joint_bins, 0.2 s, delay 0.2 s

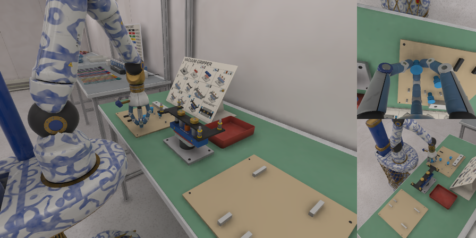R joints 0 15 32 130 -13 38 -29, 355 161 894, 0 0 -100, 34 94 0, 18, tips 0 -17 146, 15 8 146, -15 9 146. Torso joints 504. Base. Camera 92 -544 1269, 49 75 -44, 83 -56 -1

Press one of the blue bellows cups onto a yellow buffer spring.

142 104 127 114 148 161 99 6 128 131 127 125 126 126 131 126 126 128 128 128 128
